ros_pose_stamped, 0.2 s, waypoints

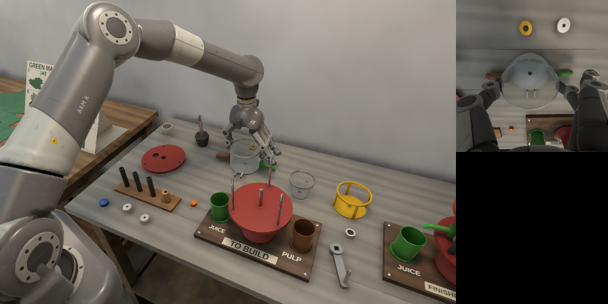R 718 40 77, 0 -2 -100, 21 -98 2, 102, tips 0 -68 176, 30 105 172, 0 57 178, -30 109 169. Base. Camera 98 -404 658, 60 51 -61, 63 -77 -3
pose: {position: {x: 0.7180, y: 0.0396, z: 0.0765}, orientation: {x: 0.995, y: 0.104, z: -0.001, w: 0.010}}
gripper: {position: 0.1024}
thumb: {thumb_x: 0.0000, thumb_y: -0.0682, thumb_z: 0.1757}
index: {index_x: 0.0303, index_y: 0.1049, index_z: 0.1722}
middle: {middle_x: 0.0000, middle_y: 0.0575, middle_z: 0.1781}
ring: {ring_x: -0.0303, ring_y: 0.1093, ring_z: 0.1689}
base: {forward: 0.0000, left: 0.0000, turn_left: 0.000}

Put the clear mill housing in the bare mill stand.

pose: {position: {x: 0.7181, y: 0.0397, z: 0.0774}, orientation: {x: 0.995, y: 0.104, z: -0.001, w: 0.010}}
gripper: {position: 0.0879}
thumb: {thumb_x: 0.0000, thumb_y: -0.0510, thumb_z: 0.1760}
index: {index_x: 0.0303, index_y: 0.1088, index_z: 0.1693}
middle: {middle_x: 0.0000, middle_y: 0.0334, middle_z: 0.1761}
ring: {ring_x: -0.0303, ring_y: 0.1013, ring_z: 0.1739}
